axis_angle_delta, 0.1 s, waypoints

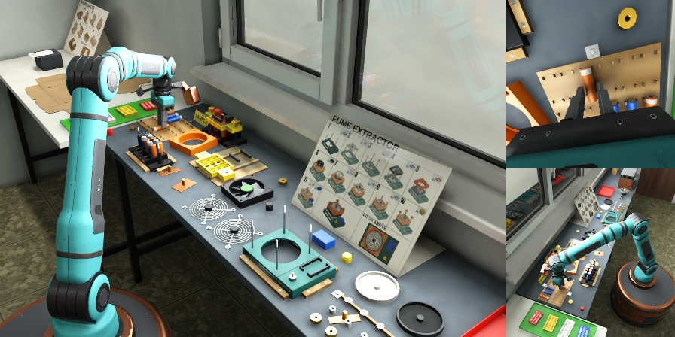R 436 706 32, -11 -3 -99, -28 96 0, 23. Base. Camera 180 -1197 894, 27 83 -49, 95 -32 -2

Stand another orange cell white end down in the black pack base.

position: 2.7 0.8 -0.9; rotation: -0.27 0.96 0.01 11.4; gripper: 2.3
base: 0.0 0.0 0.0
